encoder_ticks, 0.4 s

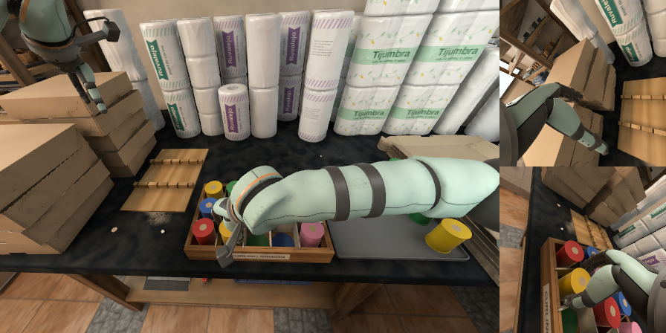R joints 104 27 -76 111 83 -75 79, 398 140 73, 0 0 -100, 56 83 0, 53, tips 13 7 105, 18 72 105, 4 73 105. L joints 151 93 -118 96 -140 121 -141, 503 453 302, -1 0 -100, -50 -86 0, 81, tips 12 10 103, 18 -89 104, 3 -90 105. Torso joints 175. Base. Head 14 29. Camera 195 24 449, 73 21 -65, 24 -97 -5
3229,2353,1181,3309,2990,1192,2947,53,13,7,105,18,72,105,4,73,105,3768,3106,708,3141,458,3426,443,81,12,10,103,18,-89,104,3,-90,105,175,0,0,2048,2208,2375

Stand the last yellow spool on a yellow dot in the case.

3248,2360,1193,3309,3018,1186,2943,60,13,3,105,17,76,105,4,76,105,3768,3106,708,3141,458,3426,443,81,12,10,104,18,-89,105,3,-90,105,175,0,0,2048,2208,2375
